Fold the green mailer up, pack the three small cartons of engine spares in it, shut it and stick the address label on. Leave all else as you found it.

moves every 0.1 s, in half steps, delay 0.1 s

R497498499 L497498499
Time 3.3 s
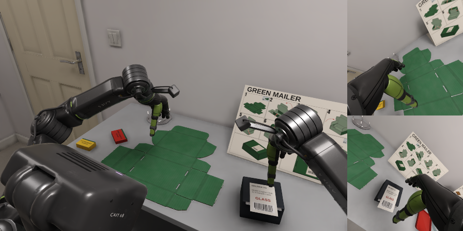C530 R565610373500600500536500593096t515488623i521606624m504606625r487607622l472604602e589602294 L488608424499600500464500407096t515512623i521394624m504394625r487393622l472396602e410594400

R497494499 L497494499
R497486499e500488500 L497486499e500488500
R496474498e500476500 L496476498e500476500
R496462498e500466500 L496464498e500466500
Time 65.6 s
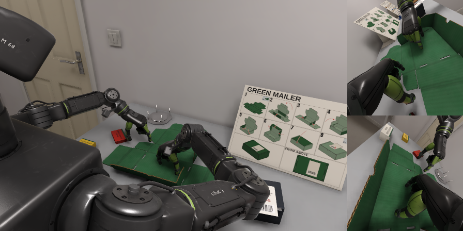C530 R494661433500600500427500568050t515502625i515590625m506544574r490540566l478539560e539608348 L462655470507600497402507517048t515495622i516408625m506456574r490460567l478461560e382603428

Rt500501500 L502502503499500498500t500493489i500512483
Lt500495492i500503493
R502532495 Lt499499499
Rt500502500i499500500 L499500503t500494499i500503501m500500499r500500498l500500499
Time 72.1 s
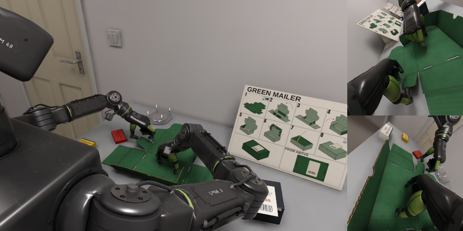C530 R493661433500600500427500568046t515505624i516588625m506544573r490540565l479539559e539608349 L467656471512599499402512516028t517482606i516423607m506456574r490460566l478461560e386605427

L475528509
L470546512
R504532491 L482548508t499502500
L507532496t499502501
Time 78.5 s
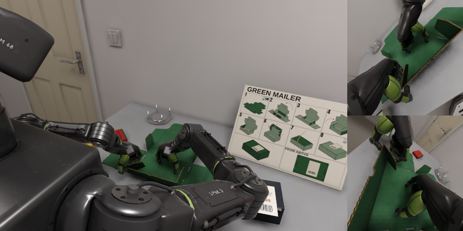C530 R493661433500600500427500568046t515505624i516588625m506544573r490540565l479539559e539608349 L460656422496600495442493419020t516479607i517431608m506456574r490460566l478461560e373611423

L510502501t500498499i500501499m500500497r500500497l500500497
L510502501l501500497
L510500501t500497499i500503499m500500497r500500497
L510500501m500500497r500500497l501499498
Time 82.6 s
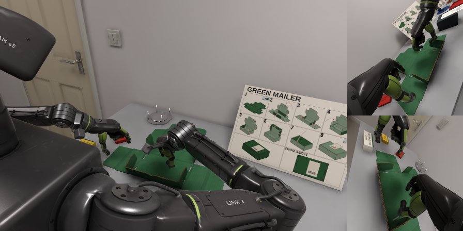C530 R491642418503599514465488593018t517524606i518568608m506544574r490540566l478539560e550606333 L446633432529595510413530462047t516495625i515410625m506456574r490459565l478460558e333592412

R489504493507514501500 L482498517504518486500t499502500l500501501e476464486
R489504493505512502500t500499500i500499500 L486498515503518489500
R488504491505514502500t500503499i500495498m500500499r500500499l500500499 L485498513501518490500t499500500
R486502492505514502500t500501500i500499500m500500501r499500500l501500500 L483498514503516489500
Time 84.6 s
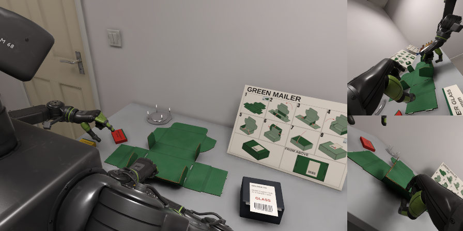C530 R474660415519591536535459584014t517527607i517567608m506543574r490540567l479539560e523636336 L432635451563576487425564515049t515497624i515410625m506456574r490460566l478461559e335603409

Ri500501500
Ri500503500
hold
Rt500498500i500499500
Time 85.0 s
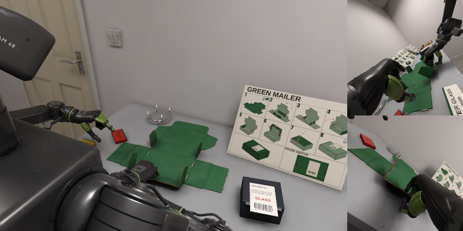C530 R475661415519591536535459584009t517531607i517566608m506543574r490540567l479539560e523636336 L431635451563576487425564515049t515497624i515410625m506456574r490460566l478461559e335603409

Rt501502498i501493498m500500499r500500498l500500499
Rt502511494i503485494m500500497r500500497l500500497
Rt503520489i504480489r500500497
Rt502515493i503486493m500500497r500500497l501500497
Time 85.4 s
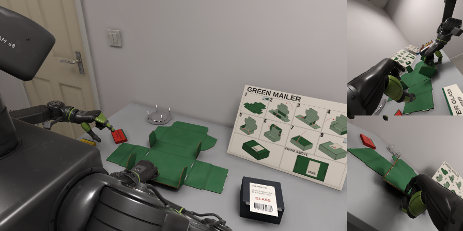C530 R475661415519591536535459584000t518537603i520557604m506543572r490540564l479539558e523636336 L431635451563577487425564515049t515497624i515410625m506456574r490460566l478461559e335603409

Rt501512495i501489496m500500497r500500497l501501497
Rm500500497r500500497
Rt501514491m500500497r500500497l500500498
Rt502517489i498488495m500500497r500500497l500500498
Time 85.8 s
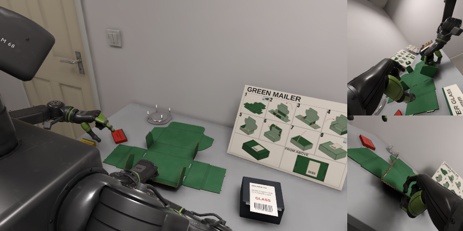C530 R475661415519591537535459584000t519538605i523555604m506543569r490540561l479540555e523636336 L431635451563577487425564515049t515497624i515410625m506456574r490460566l478461559e335603409

Rt502518487i498486494m500500497l500500498
hold
Rt503519486i502485494m500500497r500501498l500501499
hold
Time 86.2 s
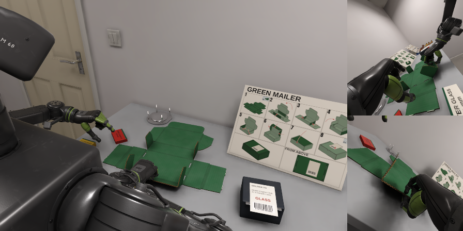C530 R474661415518591537535459584000t518538605i520555603m506544565r490540558l479540553e523636336 L431635451563577487425564515049t515497624i515410625m506456574r490460566l478461559e335603409

hold
Rt503520485m500501499r499501499l500501499 L502496495
L502494495
hold
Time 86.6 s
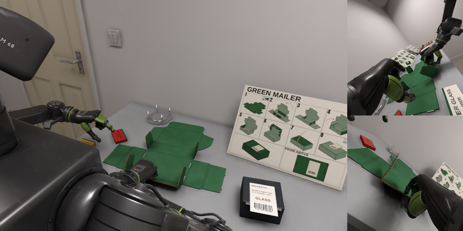C530 R474661415519591537535459584000t518538606i520555604m506544563r490541557l478541552e523636336 L431635450563576487425564515049t515497624i515410625m506456574r490460566l478461559e335603409

Rt504520484r500502499
L501498497
hold
R505500502500500500500
R510496506501498502500i502486495
R512492509501496502500
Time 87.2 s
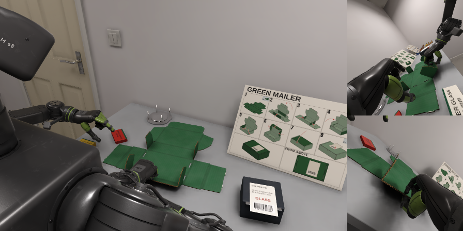C530 R475660416518591538534458584000t518539606i520555604m506544563r490543556l478541551e524635336 L431635450563576487425564515049t515497624i515410625m506456574r490460566l478461559e335603409

R512490509502494503500
R510490510 L501504497500498500500
R509490508498498504500 L498514497
R508486507490498506500 L497520495500496500500e499516489
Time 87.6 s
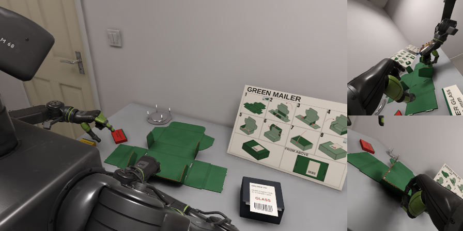C530 R476657419516591539532458585000t518540604i520555605m506544563r490543556l478541551e526633336 L431636450563577487425564514049t515497624i515410625m506456574r490460566l478461559e335604408

R506482503483498507500i502486492 L497522495500496500500e499520487
R504478502479500507500t503521484i503483491 L497524495500496500500e500520488
R501474502479500507500 L498524497500496500500e500520488
R501476502479500507500 L498526497501496502500e501518490
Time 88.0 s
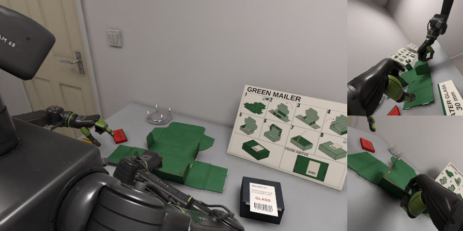C530 R478654419511596527533471590000t518540605i519554606m506544563r490543556l478541551e527630341 L431642450564576489425565512049t515497624i515410625m506456574r490460566l478461559e334608406

R502476503479500507500t504522482i504482489 L500526496e504520491
R502476503479500507500 L503528494502498499500e508520493
R502476503479500507500 L504530495
R502476503479500507500 L505530497500500500500
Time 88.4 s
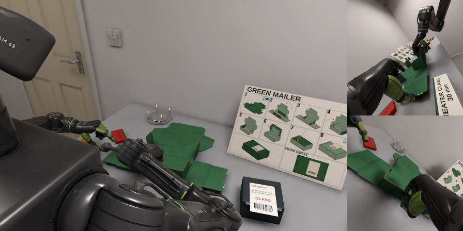C530 R477650420506599514534485593000t518540606i519554607m506544563r490543556l478541551e526627345 L431647450564577491424564511049t515497624i515410625m506456574r490460566l478461559e335611404

R503478501479500507500 L506532494
R502484499485500506500 L514522492
R502490499 L525506488
R501496497498500501500 L535498485
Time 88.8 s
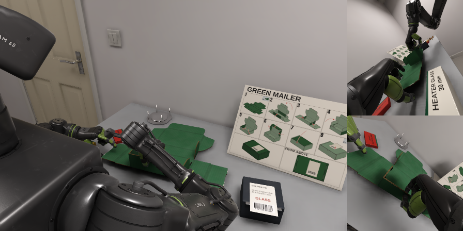C530 R477646420500600500535500594000t518540606i519554607m506544563r490543556l478541551e524624350 L433654449564576490424565511049t515497624i515410625m506456574r490460566l478461559e338615404

L537496484
R502508499 L526496490
R502518499498502501500 L513494495
R501526497 L504492495
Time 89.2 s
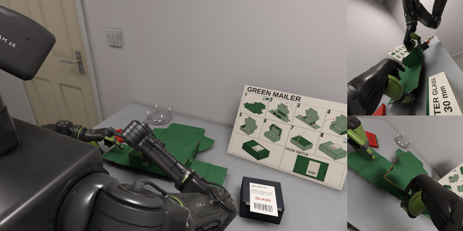C530 R478647420500600499535501594000t518540606i519554607m506544563r490543556l478541551e524625349 L439654447564577491424564511050t515498624i515410625m506456574r490460566l478461559e340617405

R499526498498500501500 L502492496t500498500
R500524500 L502492496
R502526499498500501500 L504492495t501497500
R501526497497500502500e502504495 L505492497
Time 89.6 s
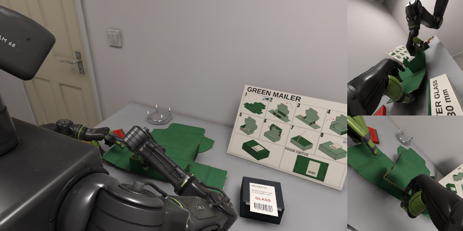C530 R478652420499600498535502594000t518540606i519554607m506544563r490543556l478541551e524627348 L439653446564576491424564511050t514498624i515410625m506456574r490460566l478461559e340616405

R501526497e502502496 L505492497
R501518497 L509474495501500502500
R501518497t503521486i504482487 L517450493e492472514
L527440491501500506500
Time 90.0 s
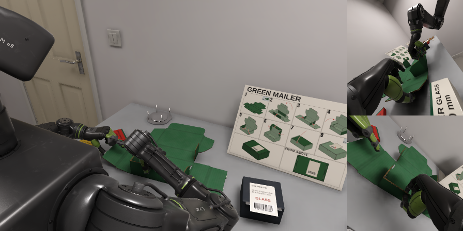C530 R478655420499600497535503594000t518539605i519554607m506544563r490543556l478541551e524627347 L440650446563577491424564511049t515497624i515410625m506456574r490460566l478461559e340615405

L536440491501500513500
L544446489503498517500t501498501
L550452487504498519500
L556458489502500520500
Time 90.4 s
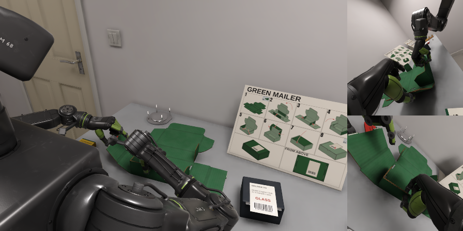C530 R478656421499600497535503594000t518539605i519553606m506544563r490543556l478541551e524627347 L449637443556583492418556512049t516497624i515410625m506456574r490460566l478461559e342606413

L563464490502500520500
L568474489503500517500
L568480491503500517500t499498500e558478541
L568488491e559482535
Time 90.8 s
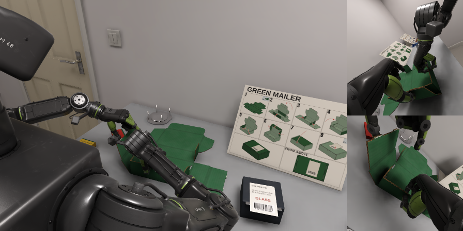C530 R478656421499600497535503594000t518539605i519553606m506544563r490543556l478541551e524627347 L462630441544590494411544513049t516497625i515410625m506456574r490460566l478461559e353601422

L567494492500498504500e556494526
L523500496500498500500
L464502505501500493500
L425504510499500489500t499499499
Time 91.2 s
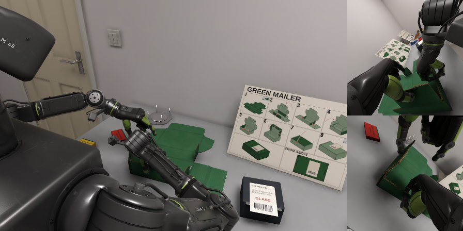C530 R478656421498600497535503594000t518539605i519553606m506544563r490543556l478541551e524627348 L470630440541591494410541513048t515496625i515410625m506456574r490460566l478461559e356601423

L416506511498500488500
L419506511498502485500
L424502511497502483500
L441478513499500489500t500501500
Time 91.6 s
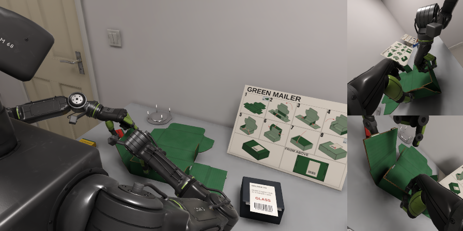C530 R478656421499600497535503594000t518539605i519553606m506544563r490543556l478541551e524627347 L455631442549587493414549512047t515496624i515410625m506456574r490460566l478461559e345602417

L466446513500500500500
L486448508
hold
L502496499
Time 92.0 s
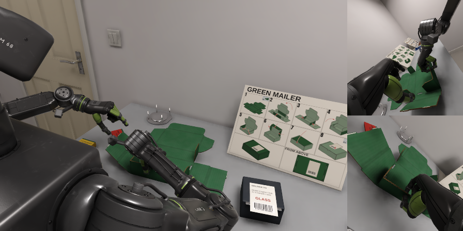C530 R478656421498600497535503594000t518539605i519553606m506544563r490543556l478541551e524627347 L445623445552585493416552512048t515496624i515410625m506456574r490460566l478461559e338599413

hold
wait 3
L501500502
hold
hold
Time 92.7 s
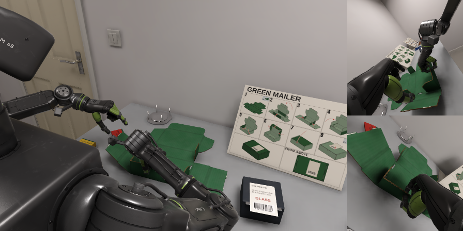C530 R478656421498600497535503594000t518539605i519553606m506544563r490543556l478541551e524627347 L445623445552585492416552512048t515496624i515410625m506456574r490460566l478461559e339599414

R499516489510500494500 L501502493500490504500i500501498e486484496
R499516482524500489500 L500504484499482507500t501494496i500510487
R499516478530500488500 L499502478499478507500t502489487i501512482
R501516477531500489500 L499502478499478507500t501489483i501510485
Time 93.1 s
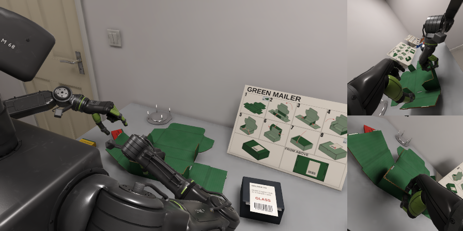C530 R477656420502600506535493593000t518539605i519553606m506544563r490543556l478541551e525628345 L445624444550587496414550506045t515495623i515414622m506456574r490460566l478461559e336597413

R503516477530502488500 L498502480499478507500t501492486i502509493
R505514481530502488500t502517490i503486491 L499504482498478508500t500490493i501509499
R503510485523500492500t501506497i501495498 L501504481498478508500t501491498i501505500
R504508486515500494500t500499500i500501500 L500504479500478509500t500496500i500504500
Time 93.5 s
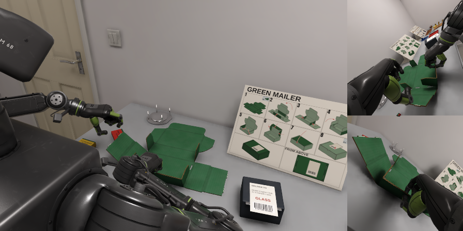C530 R477656417511595530533468589000t518539605i519553606m506544563r490543556l478541551e526633337 L444625440545589502411545491025t517482607i517428608m506456574r490460566l478461559e332592410

R501504490510500497500t500496500i500503500 L499502478500478509500
R502498492506500499500t500499500i499500500 L499502478499478507500t500501500
R499482487505500497500t500498500i500502500 L498504480499478507500t500499500
R495464480t500491500i499509500m500499502r500499502l500500501e501494506 L498504480499478507500t500500499i500502500
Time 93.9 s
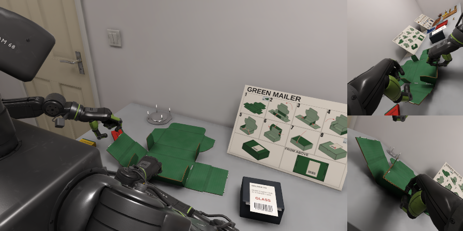C530 R477657415514591538532460586000t518537605i519555606m506544563r490543556l478541551e527634334 L444626435538592509411539475018t517477607i517432608m506456574r490460566l478461559e330589409

R490446474t498481503i498521501m500500502r500497503e501490513 L498502480499478507500t500496498i501505498m500500498r500500498l501500499
R498438471500496500500t497481510i496529515m500498507r500498506l501498505e510486510 L498500480499478507500t500498499i500501499m500500501r500500499l501500500
R543444475498476501500t498479517i497523519m500499507r500499504l500499503e564462463 Lt501499500i500498500m500500501r500499500
R591456483494454501500t499483515i499513514m500499507r500500503l501497504e609440401 L507502492501494502500t500500501r500500501l500500501
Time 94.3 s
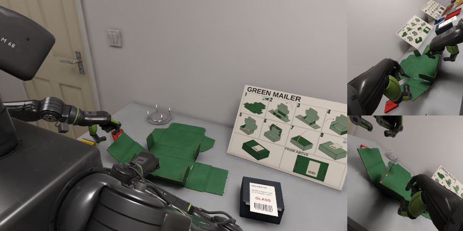C530 R476647411514591539530458586023t517521609i517574611m506544566r490540559l478541553e528632335 L443627432532594514414535463014t517475605i518435606m506456573r490460565l479461559e330591409

R613460484494444501500i500506505m500501505r500500502l501498503e617414374 L538514481503484501500e538552518
R611462485494442501500r500500502l501499503 L568530466503468498500e583604529
R594464488497450502500t500498500r500500502 L571530460506464494500
R577468493499460503500t501499500r500500502 L558522460506466494500
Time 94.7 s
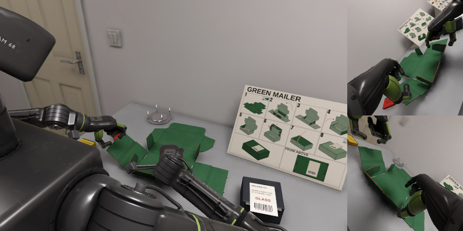C530 R500638407499593536492464593048t516504624i515590625m506543574r490540563l479538558e555607308 L452631427530593520422536449016t517474606i517431607m506456574r490460566l479461560e345609414

R563474494498466501500t499499500r500500502l500500501 L548520459505470497500
R559476494497468502500r500500502 L546518460505472497500
R552482498500470504500 L546518460505474497500
R546488504506472506500 L545518461505474497500
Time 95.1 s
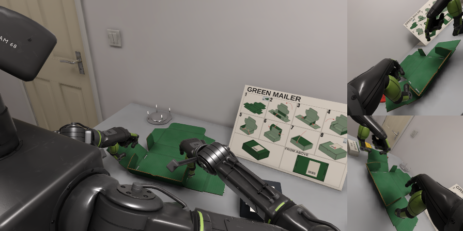C530 R513633406488594533468465588049t515503624i515590625m506544574r490540566l479538559e560592300 L463635419528591530437540434016t517474606i517431607m506456574r490460566l479461560e367626412

R541492504506472506500e501498493 L544518464504474500500e596546478
R537490504505472504500e496520500 L542516465504476500500
R536494507507466508500l500501500e492538514 L552520461505470497500
R540496514513458511500e484562532 L566530451506462494500
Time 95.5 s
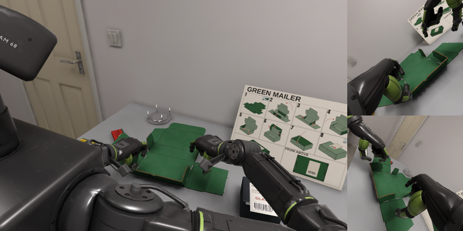C530 R522631407478592533452461579049t515503624i515590625m506544574r490540566l479538559e559595300 L473639412522590537451543424016t517474606i517431607m506456574r490460566l479461560e388636405

R545498518517452513500e480566553 L568528450506464494500
R548502519518450515500 L539514471503478498500
R542500522518454515500 L508502493
R521498516512470509500
